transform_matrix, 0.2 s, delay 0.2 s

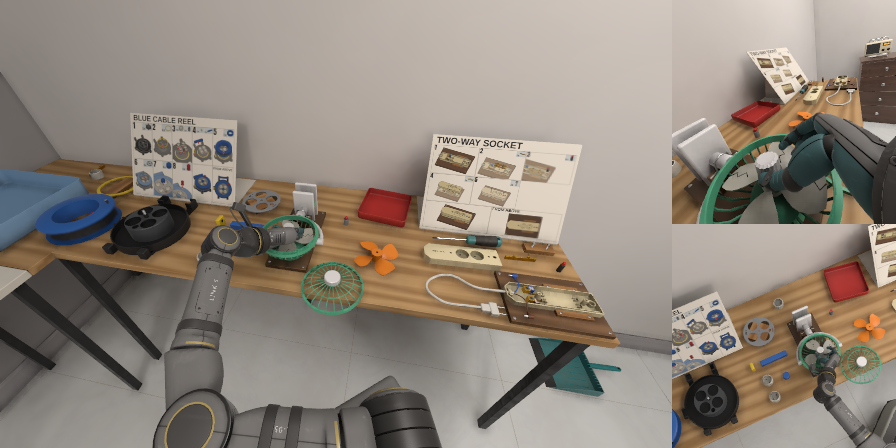R 564 -31 110, 71 -42 -57, -52 -86 -1, 26, tips 15 10 105, 13 61 105, 5 37 63. Base. Camera 15 121 602, 68 -35 -64, -46 -89 0
matrix: 0.482 -0.518 0.706 0.564 -0.298 -0.855 -0.424 -0.031 0.824 -0.006 -0.567 0.110; gripper: 0.026; thumb: 0.015 0.010 0.105; index: 0.013 0.061 0.105; middle: 0.005 0.037 0.063
base: 0.000 0.000 0.000

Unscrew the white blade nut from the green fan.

matrix: 0.483 -0.522 0.703 0.577 -0.299 -0.853 -0.427 -0.024 0.823 -0.004 -0.568 0.112; gripper: 0.016; thumb: 0.012 0.021 0.104
